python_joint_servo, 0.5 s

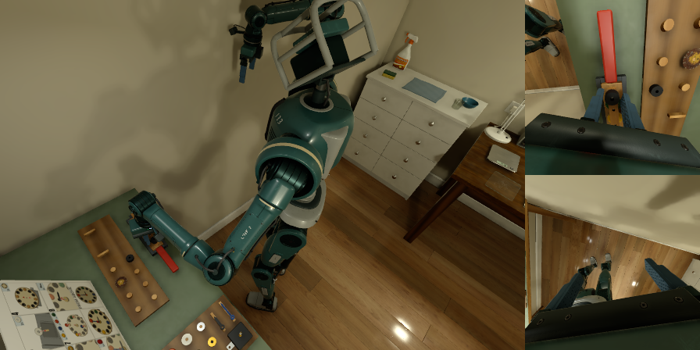R joints -3 133 27 122 133 -81 42, 328 -267 1274, 8 -2 -100, 0 -100 2, 110. L joints 21 43 -20 96 -133 101 152, 437 353 911, 1 1 -100, 73 68 1, 31. Torso joints 509. Base. Camera 31 741 1810, 11 -67 -73, -95 -28 11
right.servo_j([-0.045, 2.314, 0.480, 2.135, 2.326, -1.416, 0.736])
right.gripper.move(0.110)
left.servo_j([0.367, 0.748, -0.347, 1.680, -2.327, 1.764, 2.650])
left.gripper.move(0.031)
torso.move(0.509)
base.move(0.000, 0.000, 0.000)

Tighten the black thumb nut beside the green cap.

left.servo_j([0.350, 0.705, -0.295, 1.679, -2.373, 1.799, 2.922])
